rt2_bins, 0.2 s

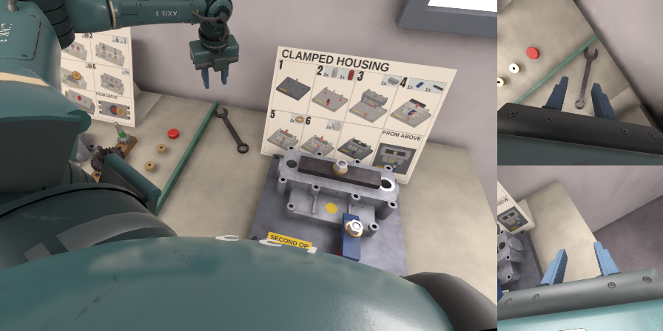R 452 -296 1053, 70 7 -71, 9 -100 0, 47. L 505 492 1031, 11 22 -97, 88 -48 -1, 40. Base. Head 38 52. Camera 88 46 1419, 49 38 -79, 62 -79 0

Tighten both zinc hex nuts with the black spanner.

0 128 128 128 128 128 128 147 138 130 97 128 128 130 161 128 128 128 128 128
